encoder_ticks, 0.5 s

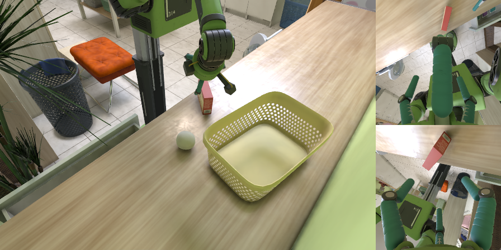R joints 126 -11 144 80 42 99 -69, 431 -219 1108, -48 40 -78, 36 -72 -59, 99. L joints 151 1 -107 72 -28 98 -114, 346 -54 1343, 0 0 -100, 0 -100 0, 102. Torso joints 789. Camera 807 -702 1533, -45 51 -73, 74 67 2
3479,1921,3692,2956,2522,3180,1268,99,3767,2056,829,2869,1728,3165,753,102,789

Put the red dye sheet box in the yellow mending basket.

3361,1919,3733,2838,2590,3228,830,99,3767,2056,830,2866,1728,3167,752,102,788
